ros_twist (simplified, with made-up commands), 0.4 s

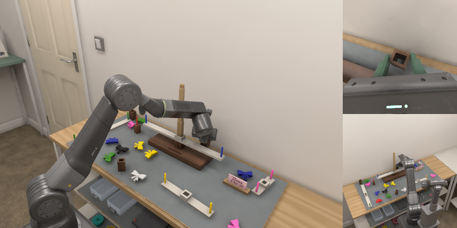R 765 -187 77, 64 27 -72, 38 -92 0, 47. Base. Camera -161 -703 773, 69 55 -48, 63 -78 2

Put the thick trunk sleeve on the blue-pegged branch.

twist: {linear: {x: -0.005, y: 0.005, z: 0.251}, angular: {x: 0.00, y: 0.00, z: 0.00}}
gripper: {position: 0.030}
cmd_vel: {linear: {x: 0.000, y: 0.000}, angular: {z: 0.000}}
